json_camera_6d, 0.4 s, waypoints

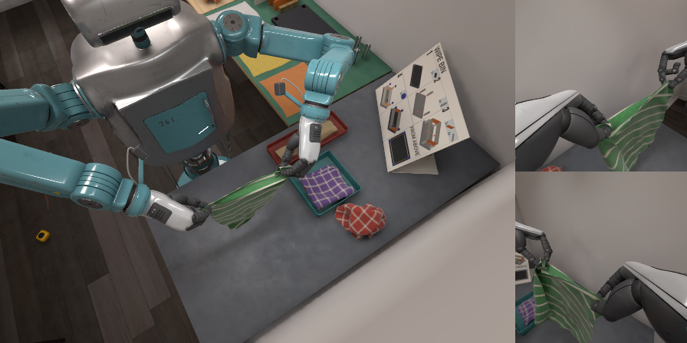R -120 82 639, 46 0 89, 69 64 -35, 0, tips 15 40 123, 17 54 124, 7 45 63. L 67 -10 684, -46 52 72, -28 -86 43, 0, tips 16 -44 122, 20 -57 125, 4 -52 123. Base. Camera 1781, -5 -44 -90
{"right": {"position": [-0.120, 0.082, 0.639], "rotation": [0.565, -0.771, -0.294, 0.686, 0.637, -0.353], "gripper": 0.000, "thumb": [0.015, 0.040, 0.123], "index": [0.017, 0.054, 0.124], "middle": [0.007, 0.045, 0.063]}, "left": {"position": [0.067, -0.010, 0.684], "rotation": [-0.839, 0.004, -0.545, -0.285, -0.856, 0.432], "gripper": 0.000, "thumb": [0.016, -0.044, 0.122], "index": [0.020, -0.057, 0.125], "middle": [0.004, -0.052, 0.123]}, "base": [0.000, 0.000, 0.000]}

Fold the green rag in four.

{"right": {"position": [-0.121, 0.082, 0.639], "rotation": [0.564, -0.771, -0.294, 0.686, 0.636, -0.353], "gripper": 0.000, "thumb": [0.018, 0.062, 0.113], "index": [0.020, 0.033, 0.114], "middle": [0.007, 0.045, 0.063]}, "left": {"position": [0.067, -0.010, 0.684], "rotation": [-0.839, 0.006, -0.544, -0.286, -0.856, 0.431], "gripper": 0.000, "thumb": [0.018, -0.062, 0.114], "index": [0.020, -0.041, 0.118], "middle": [0.004, -0.048, 0.121]}, "base": [0.000, 0.000, 0.000]}
